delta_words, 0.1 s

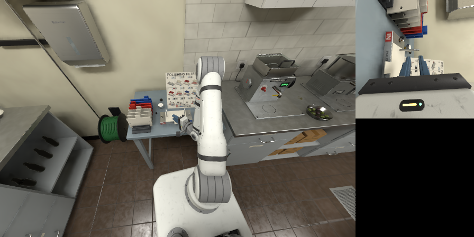R -25 645 542, -64 20 74, -13 -98 16, 19. Base. Camera 1620, 0 77 64, 100 0 0

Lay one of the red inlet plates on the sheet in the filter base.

R left 45 up 29 away 21 tipnear 4 tipright 12 B500500500
